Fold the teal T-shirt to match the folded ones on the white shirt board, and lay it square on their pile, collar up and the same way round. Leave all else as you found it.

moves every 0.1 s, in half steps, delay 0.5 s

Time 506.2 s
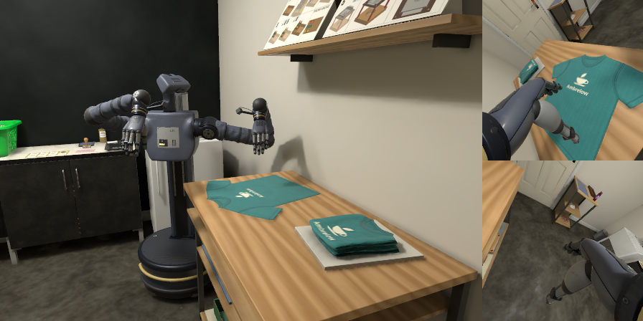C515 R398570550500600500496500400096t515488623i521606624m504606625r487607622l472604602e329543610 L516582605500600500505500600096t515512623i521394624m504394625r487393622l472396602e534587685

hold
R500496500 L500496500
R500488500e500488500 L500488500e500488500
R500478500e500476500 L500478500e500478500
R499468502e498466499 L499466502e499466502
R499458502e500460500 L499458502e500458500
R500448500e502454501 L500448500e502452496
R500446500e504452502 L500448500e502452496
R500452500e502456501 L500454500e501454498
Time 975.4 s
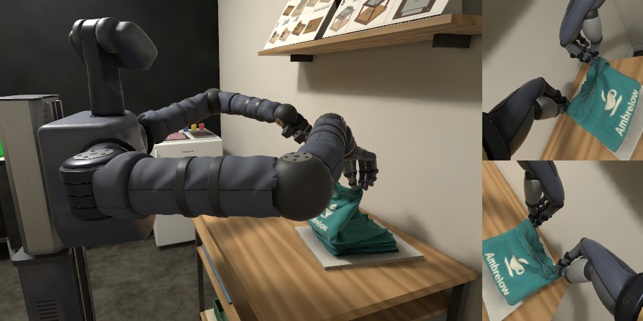C515 R578573447524597506568479570000t512541625i521549625m506554627r488547621l473549609e518538353 L570573480525597506408521534000t515454625i523444627m505455624r487453622l472451609e475523538

R525530507 L525530507
R524528506501500498500 L524528506501500498500e515512485
R520528504 L521526502
R518526503 L518526503
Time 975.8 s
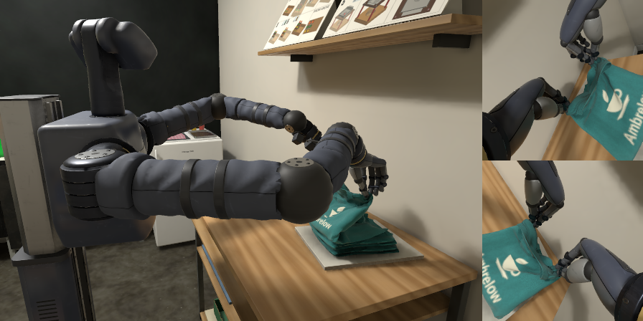C515 R585578449525597506568478570000t512541625i521549625m506554627r488547621l473549609e519542357 L577578482525597506408522534000t515454625i523444627m505455624r487453622l472451609e478527535

R518526503501502498500 L517526505
R515526505 L515524505
R514524504 L514524504501500498500
R511520500e499504506 L512522503
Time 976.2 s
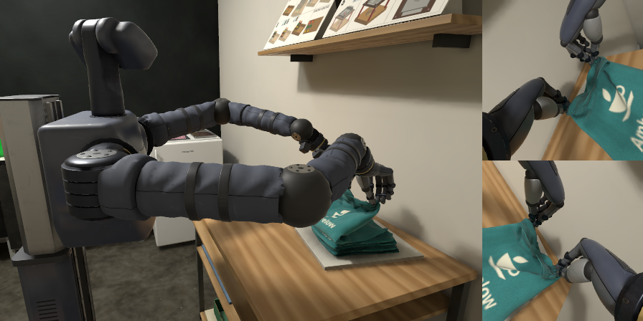C515 R590585450526596506567477570000t512541625i521549625m506554627r488547621l473549609e520545361 L582585483526596506409523534000t515454625i523444627m505455624r487453622l472451609e481531532

R506512501
hold
hold
L500500500
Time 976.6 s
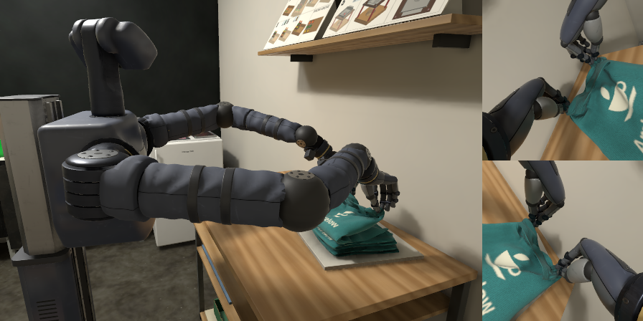C515 R593590451527596506568477570000t512541625i521549625m506554627r488547621l473549609e520548363 L586590484526596506409523534000t515454625i523444627m505455624r487453622l472451609e483534530

L500500500
R500500500 L500502500
R500506500 L502508501
R502514501 L504516502
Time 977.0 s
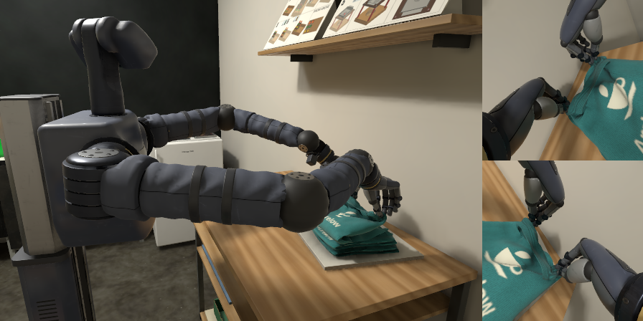C515 R594592451527596506568476570000t512541625i521549625m506554627r488547621l473549609e520548364 L587592484527596506409523534000t515454625i523444627m505455624r487453622l472451609e484535530

R504522500 L506522502
R504526500 L506526502
R504526500 L506530502
R503526499 L506528502
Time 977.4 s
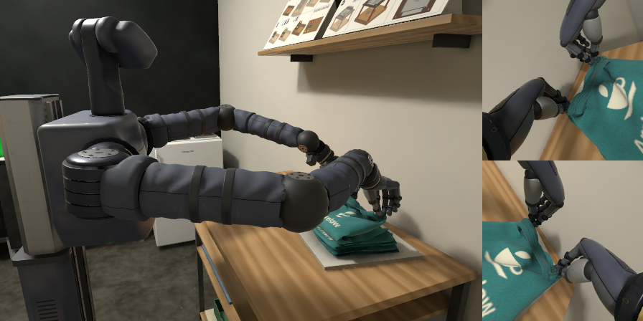C515 R594592451527596506568476570000t512541625i521549625m506554627r488547621l473549609e520549364 L587593484527596506409523534000t515454625i523444627m505455624r487453622l472451609e484536529

R503522499 L506524502
R503518499 L506520502
R503510499 L502512501
L500504500
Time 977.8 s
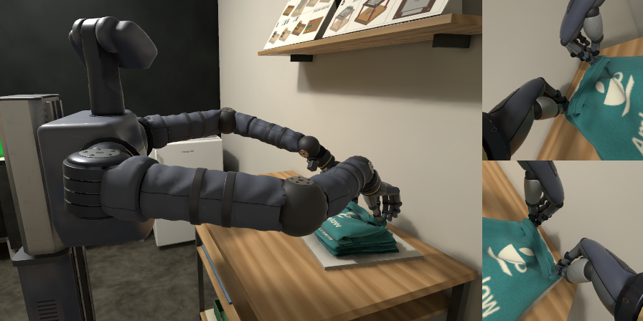C515 R595598451527596506568477570000t512541625i521549625m506554627r488547621l473549609e520551365 L588598485527596506409523534000t515454625i523444627m505455624r487453622l472451609e485539528

hold
hold
hold
R500500500t507537480i497482490m499488493r499502501l499502501 Lt505465481i496525489m500507496r500498500l500499500
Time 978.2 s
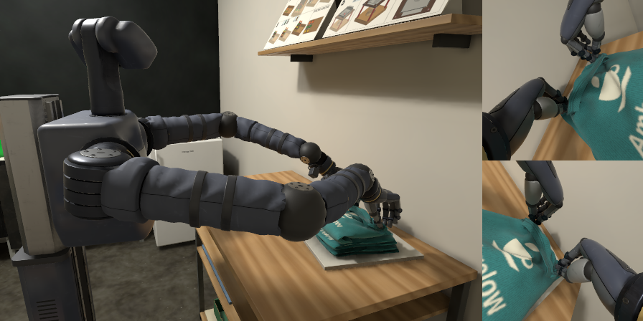C515 R596601451527596506568477570000t512541625i521549625m506554627r488547621l473549609e520554366 L589602485527596506409523534000t515454625i523444627m505455624r487453622l472451609e486542527

Rt505517492i499497497m498498496r499509501l499506501 Lt502486493i498511495m499495499r500492500l499493501
Rt503494499i499512500m498509499r500513501l499517501 Lt500509499i498494499m499487501r500485500l501488500
Rt503487500i499516501m499510499r500517501l500519500 Lt500515500i498492498m500482501l500485500
Rt504484501i499515500m500511500r500511500l501512499 Lt500520500i498491498m499485502r500491500l500490500
Rt501489501i500508500m500505500r500506499 Lt500514500m499491500r500494500l500493500
Rt500496500i500502500 Lt500505500i500498500
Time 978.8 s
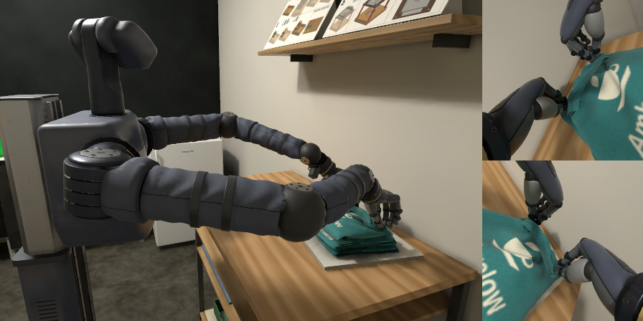C515 R596601451527596506568476570000t512541625i522549625m505554627r487548622l472550609e520554366 L589602485527596506409523534000t515455625i523444627m506455625r487452622l472450609e486542527

Ri500499500m500499500
Rt500501500
hold
hold
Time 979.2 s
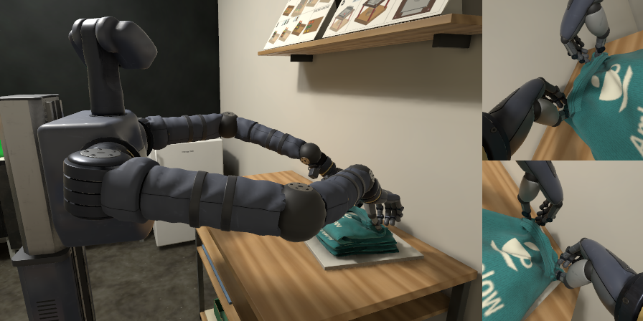C515 R596601451527596506568476570021t515529624i521566625m504566625r487565622l472568609e520554366 L589602485527596506409523534019t515470624i521435625m505437626r487437622l472435610e486542527

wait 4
R504498495500498500500 L502496505
R508494492 L504494511
R511490490 L504490515
R509488489 L504488515500502500500
R507486490500498500500 L503486512e500486500
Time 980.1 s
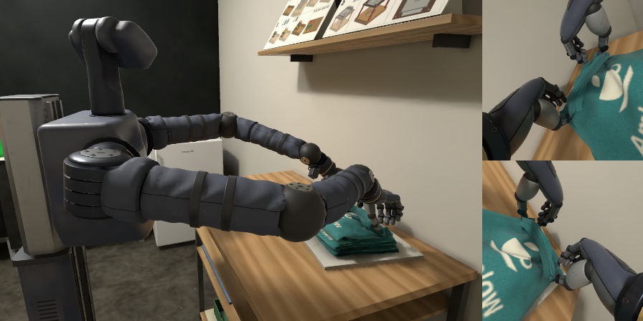C515 R596601451527596506568476570022t515529624i521566625m504565625r487566621l472568609e520554366 L589602485527596506409523534022t515472624i521435625m504435625r487434622l472433609e486542527

R506482492 L500482509500502500500e499486502
R501474494498496499500e503480497 L497474503502504501500
R494466498498494499500 L494468499503506499500
R489462500499492497500 L489462495503506499500
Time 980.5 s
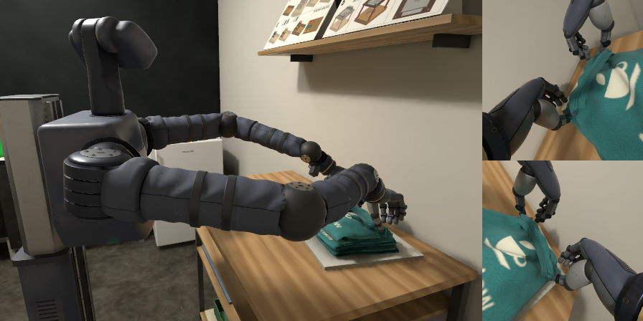C515 R598599448527596507567476570022t515529624i521566625m504565625r487566621l472568609e520553365 L590600488527596506409523535022t515472624i521435625m504435625r487434622l472433609e485541528

R487464501499492497500 L486464492503508499500
R485474500497494497500 L483474488503508499500
R480488500499494497500 L481486489501506498500
R475496502499494497500 L478496486502506496500
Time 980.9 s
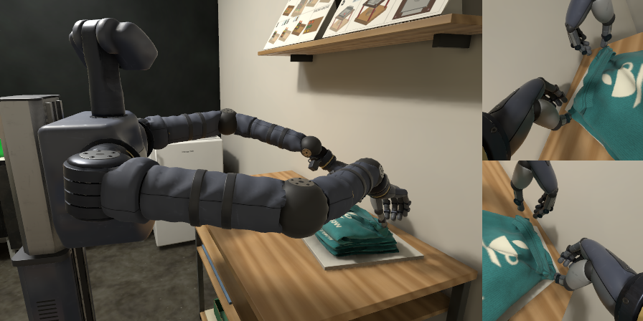C515 R598594447527596507564477573022t515529624i521566625m504565625r487566621l472568609e520550364 L590595489528596507410523538022t515472624i521435625m504435625r487434622l472433609e485538529

R472500503499494497500 L475500483503506497500
R470500504499496497500 L473500482503504499500
R465502505499496497500 L472500479501504498500
R463502506499496497500 L469502476501504498500
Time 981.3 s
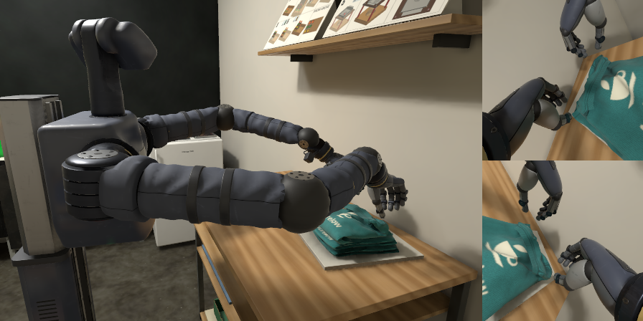C515 R595589447529595507561476576022t515529624i521566625m504565625r487566621l472568609e520547361 L586590487529596507412523542022t515472624i521435625m504435625r487434622l472433609e482535532

R465502505499496497500 L468504478503504499500e492494509
R465502506499496497500 L470504478503504499500e492492508
R465504505499496497500 L472504479501504498500
R469504506 L474504480501504498500
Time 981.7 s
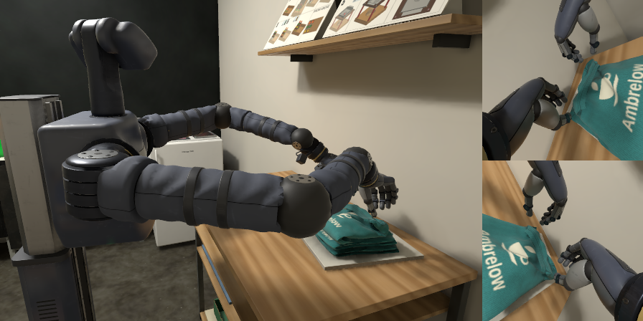C515 R587589449531595507557475578022t515529624i521566625m504565625r487566621l472568609e519548357 L580590482531595507415525546022t515472624i521435625m504435625r487434622l472433609e480534534

R473502506500496500500 L479502482
L487502490
R496500500 L495502496500500500500
L500500500
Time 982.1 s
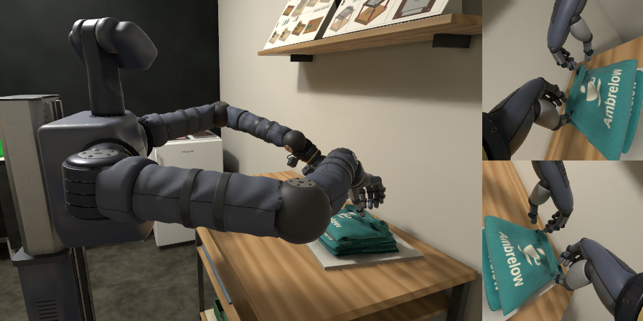C515 R581589449533594508554474580022t515529624i521566625m504565625r487566621l472568609e518548354 L575591478533594508416525549022t515472624i521435625m504435625r487434622l472433609e478533536

hold
R500500500t500504500i500496500m500496500r500496500l500496500 L500500500t500495500i500504500m500504500r500504500l500504500
R500504500t500505499i500498500m500499500r500495500 L500506500t500494499i500502500m500501500
R502510501t501517495i500492497m500495498r500496500 L502512501t501482495i500509498m500504499r500504500
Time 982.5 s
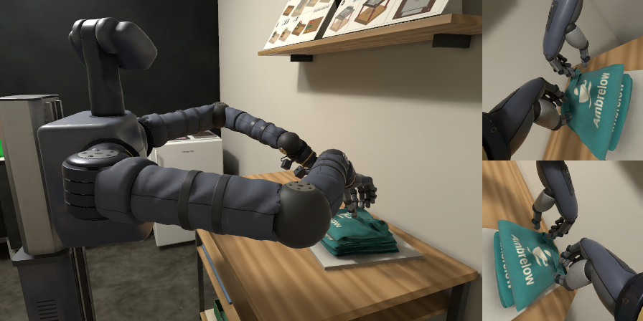C515 R578590450533594508553474581022t515529624i521566625m504565625r487566621l472568609e518549353 L572591476533594508417525549022t515472624i521435625m504435625r487434622l472433609e478534537

R504516500t500503499i500498499m500499499e502498505 L504514502t500497499i500502499m500501500
R506516501t501513496i500492498m500495499e502498505 L506516501t501487496i500508498m500504499
R508516501t499493503i500502502m500500501e500508504 L506518501t499508503i500498501m500501501
R508518501t500503499i500499500m500499500 L506520501t500498500i500502500m500501500
R510520502t502514494i500493497m500495498 L508520501t499509503i500496502m500499501
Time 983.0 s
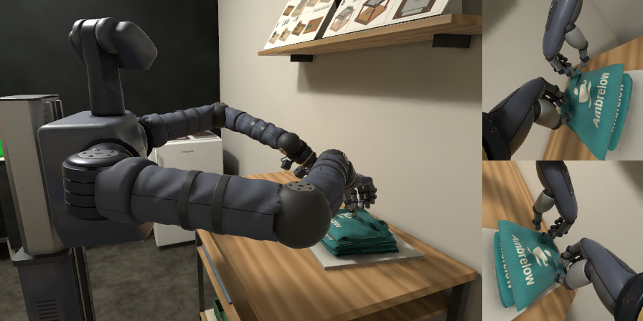C515 R578590450533594508553474581016t515532624i521563625m504563625r487562621l472564609e518549353 L572592476533594508417525550015t515467624i521437625m504437625r487438622l472436609e478535537

R509522504t500494502i500502501m500501501 L509520504
R512522503 L514522504
R514522504 L516522503i500499500
R518516503 L518516503
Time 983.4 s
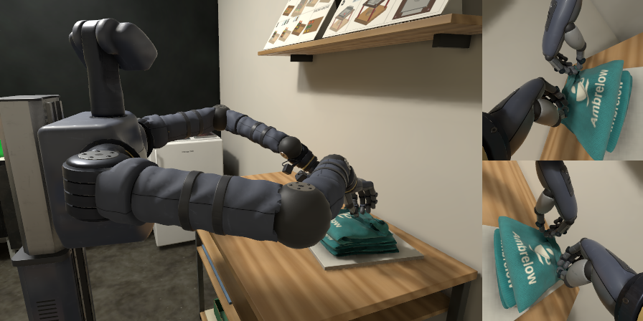C515 R579594451533594508553475581006t515538623i521559625m504560625r487561621l472564609e518550354 L573596476533594507417525550006t515462623i521442625m504439625r487439622l472437609e479537536

R520510504 L519508506
R524504506 L524504506
R526502505 L526502505
R526500505 L528500506e513490480
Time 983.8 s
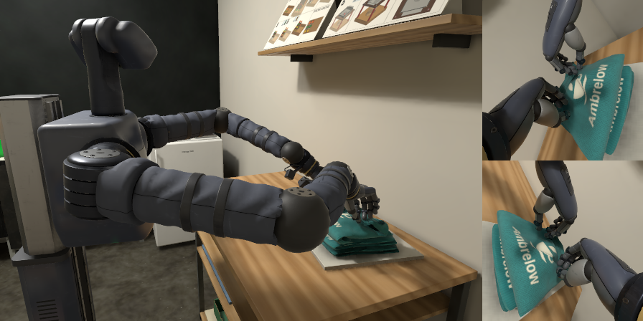C515 R582599451533594508553475581010t515535624i521560625m504561625r487561621l472564609e518553356 L576600477533594508417525550012t515466624i521439626m504439625r487439622l472437609e481540535

R526500505e506492522 L528500506
R525500507e502496520 L525498507
R524500506e501498518 L524500506
R520504504 L521500507
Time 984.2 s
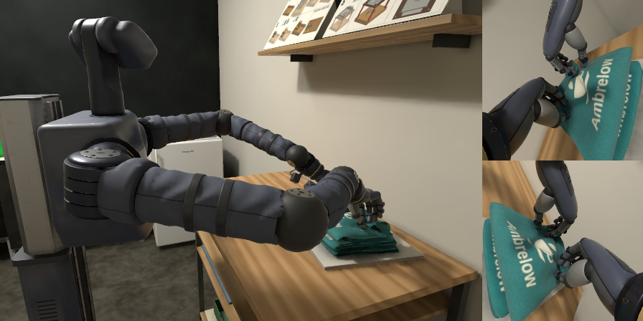C515 R586601452533594508553475581013t515533625i521561626m504561625r487561621l472564609e519553360 L580602478533594507417525550013t515467624i521439626m504439625r487439622l472437609e483540532

R520502504 L520500504
R520502504 L520500504
R518502503 L518502503
R514502504 L514500502
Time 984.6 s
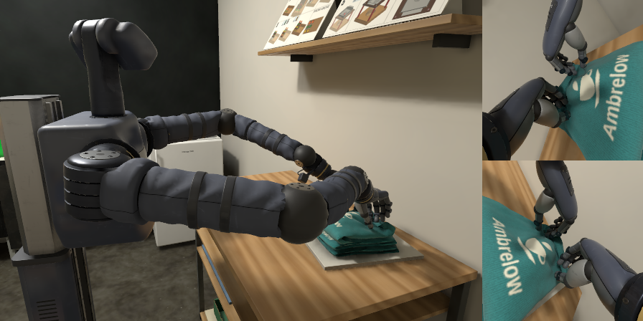C515 R592601454533594508553475581013t515533625i521561626m504561625r487561621l472564609e520553364 L587602479533594507417525550013t515467624i521439626m504439625r487439622l472437609e486539528

R512502503 L512500503
hold
R502500501
hold
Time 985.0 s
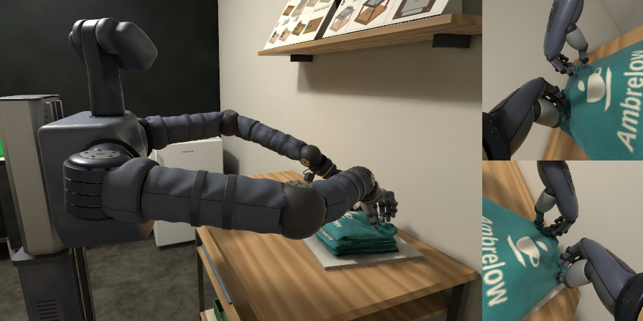C515 R596602454533594508553475581013t515533625i521561626m504561625r487561621l472564609e520553368 L590602480533594508417525550013t515467624i521439626m504439625r487439622l472437609e487540525

hold
R506500501500502500500 L507500503
R515502500 L515502506500498500500
R522504501500502500500 L520504509
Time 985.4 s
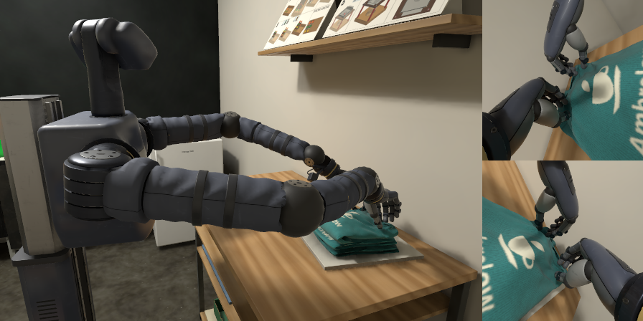C515 R598602455533594508553475581013t515533625i521561626m504561625r487561621l472564609e520554370 L592603480533594507417525550013t515467624i521439626m504439625r487439622l472437609e488541524

R526504500500504500500 L524502510498498499500
R529502499503504499500 L525502513498496499500
R529500497503504499500 L525500517498496499500
R532498496502504501500 L527498518498496499500
R535496495502506501500 L527496523498494499500
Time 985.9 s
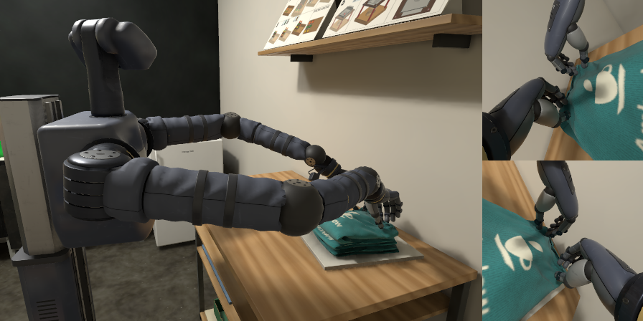C515 R600602455533594508554475580013t515533625i521561626m504561626r487561621l472564609e520554372 L594603481533594508417525549013t515467624i521439626m504439625r487439622l472437609e489543522

R527496492 L520494520498494499500
R517492492501504498500 L512490518
R508484491501504498500 L504480515501496498500
R504476491500504500500 L500474511500496500500
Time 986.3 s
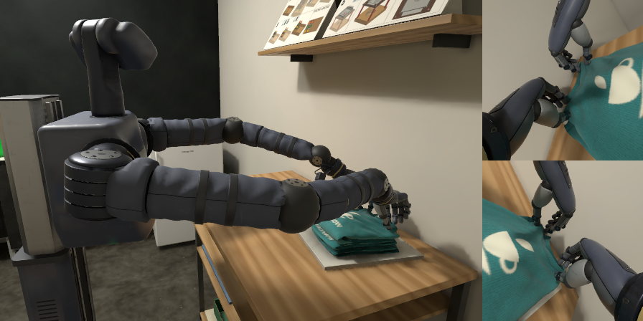C515 R606603455533594508556474579013t515533625i521561626m504561625r487561621l472564609e520556379 L600603484533594507416526547013t515467624i521439626m504439625r487439622l472437609e491547518

R501470492502504501500 L498468510498496499500
R501466494 L497470507e497474512
R501468492500502500500 L498470506500498500500
R499474493500502500500 L497472503500498500500
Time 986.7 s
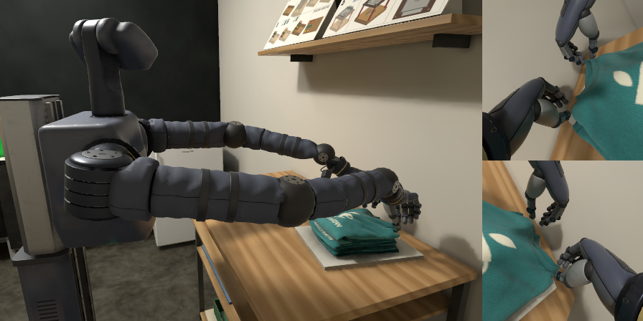C515 R612601453533594508559473576013t515533625i521561626m504561626r487561621l472564609e520555382 L604601489533594508414527543013t515467624i521439626m504439625r487439622l472437609e492548516

R500484496 L497484501
hold
R499500502 L500500500
hold
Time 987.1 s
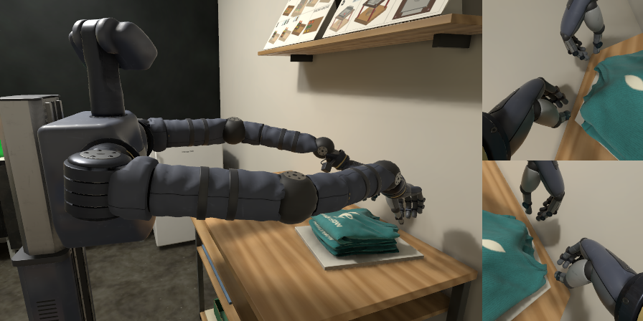C515 R612595452533594508560472575013t515533625i521561626m504561626r487561621l472564609e520552380 L603595491534594507413528541013t515467624i521439626m504439625r487439622l472437609e491543518

hold
R495492496499502502500t500497500i500503500m500503500r500503500l500503500 L495492502499498502500t500504500i500496500m500497500r500496500l500496500
R491484492500502504500t500492500i500508500m500508500r500508500l500508500 L488484503498498504500t500509500i500492500m500492500r500491500l500492500
R488476488499502506500i500508500r500508500e503476482 L483476504498498506500r500492500
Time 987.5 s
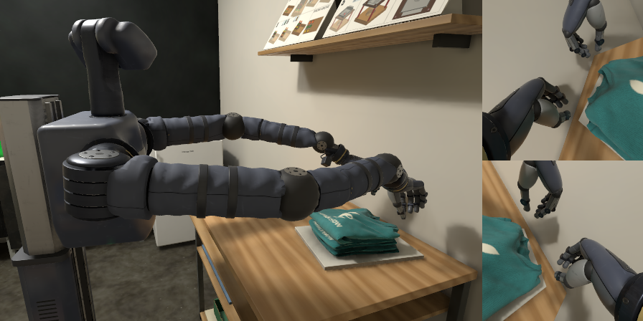C515 R612592451533594508561472574013t515533625i521561626m504561626r487561621l472564609e520551379 L603592491533594508413528541013t515467624i521439626m504439625r487439622l472437609e491542519

R486474487499504508500 L482472505497496507500i500495500
R484468487499504508500 L481470505498496510500
R482468486500504511500 L477468508498496510500
R480466485500504511500t500499500 L475468507496496509500
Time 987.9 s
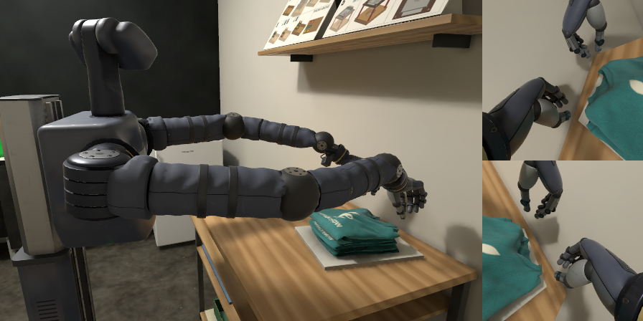C515 R611591451532594507562473574016t515531625i521562626m504563625r487563621l472565609e521550377 L602591491532594507412527540016t515469625i521437626m504437625r487437622l472434610e490540520

R480466485500506511500 L475466507496494509500
R483466484498506510500 L475466507496494509500
R482466486498504510500 L477466508498496510500
R484468487499504508500 L479470508498496510500
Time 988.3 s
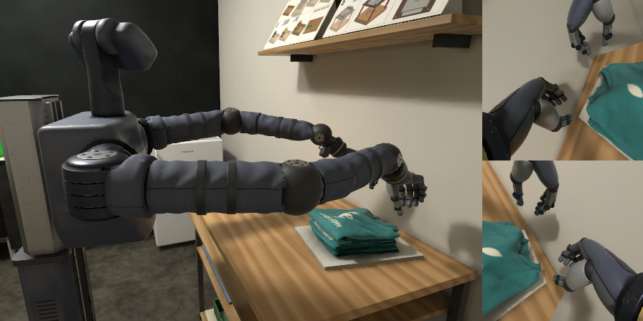C515 R608585447526596506566478572029t515525625i521569626m504569626r487570621l472571609e521545373 L597585492526596506410522537030t515476624i521431626m504431625r487430622l472429609e488536523

R486474487500504509500 L482472505497496507500e491476507
R488478488499504508500 L483476504497496507500
R489482491499502506500 L486480503
R493488495 L493490501
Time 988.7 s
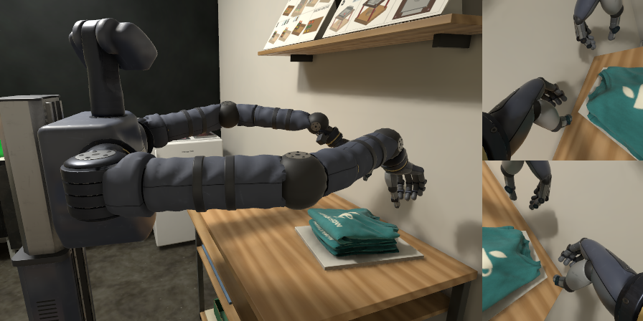C515 R604579444520598504569483570030t515524625i521569626m504569626r487570621l472571609e521540370 L593579494520598505407518533030t515476624i521431626m504431625r487430622l472429609e485530526

L499496502499500502500
R500500500
hold
R497500501 L497500501
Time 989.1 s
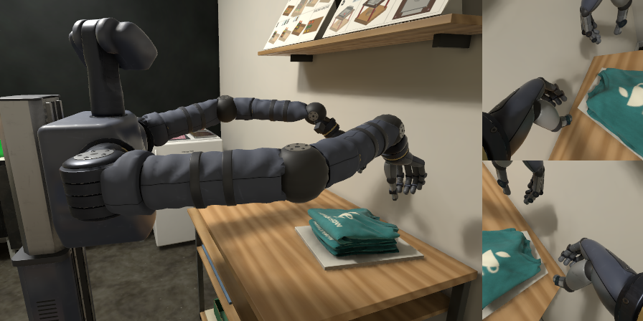C515 R601573442514599503572487568030t515524625i521569626m504569626r487570621l472571609e520537367 L589573495514599503405513530030t515476624i521431626m504431625r487430622l472429609e484526528

R492502503501502498500 L488500503
R486506507503506497500 L477502508501500498500
R480510511504508495500 L467502510
R475510513505508493500 L460504511
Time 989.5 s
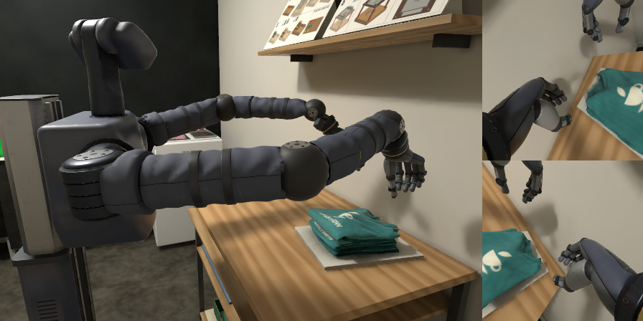C515 R600572441514599504572488568030t515524625i521569626m504569626r487570621l472571609e520537367 L588572495513599503405512530030t515476624i521431626m504431625r487430622l472429609e484526527

R472510514507508494500 L458504512501500498500
R469512515507508494500 L455504513e464486537
R469514517508508492500 L452504516e460486537
R466516518508510492500e496498483 L449504517501500498500e457490538
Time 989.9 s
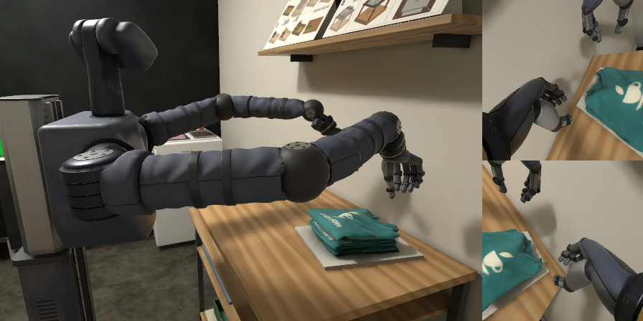C515 R598573442515599505574486566030t515524625i521569626m504569626r487570621l472571609e520537364 L585573496514599503405513530030t515476624i521431626m504431625r487430622l472429609e480525532

R464518517508512492500 L445506517e455496539
R465516520508512492500 L445506517499500497500e453496538
R463518519508510492500 L444508519
R464516517508510492500 L445506517501500498500
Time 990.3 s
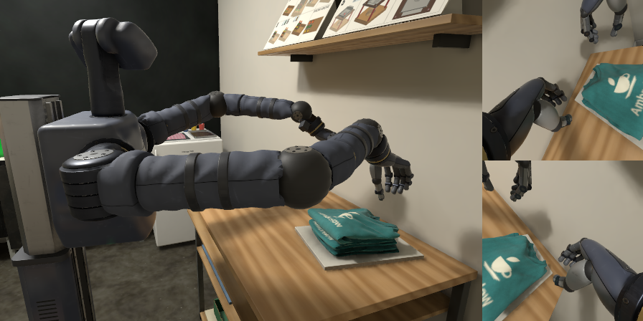C515 R593576446520598508577479560030t515524625i521569626m504569626r487570621l472571609e519537360 L576574499515599504406514530030t515476624i521431626m504431625r487430622l472429609e472523540

R466516518508510492500 L445506516
R466516518508512492500 L447504516
R466514518508510492500 L450504515501500498500
R469514517507510494500 L452506514
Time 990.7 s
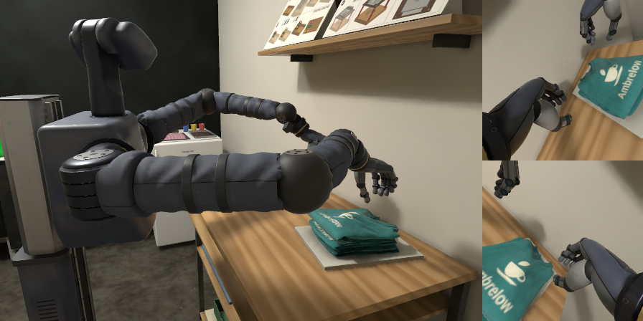C515 R584580450528595512580470551030t515524625i521569626m504569626r487570621l472571609e519539357 L563575503518598504406516530030t515476624i521431626m504431625r487430622l472429609e462522548

R474512515505508493500 L458506512
R477512512504508495500 L462504512500500500500
R480510511504506495500 L467502510e468502514
R481510509504506495500 L473502508e474500510
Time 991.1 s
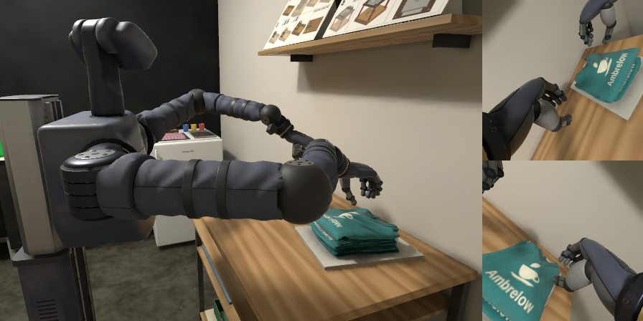C515 R577583454535593515582462543030t515524625i521569626m504569626r487570621l472571609e519543358 L551576507519598505406517530030t515476624i521431626m504431625r487430622l472429609e452523555

R489506506 L483502504500500500500
hold
hold
hold
